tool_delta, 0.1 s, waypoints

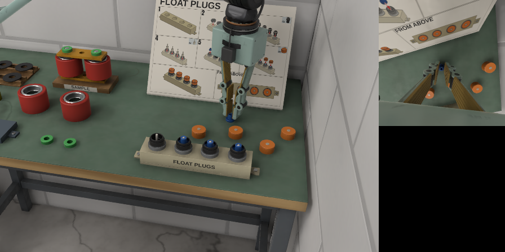R 135 625 962, 0 100 0, 82 0 -58, 18. Base. Camera 661, 1 58 81, 100 -2 0

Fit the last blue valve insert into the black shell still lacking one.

R500500500500500500491 B500500500
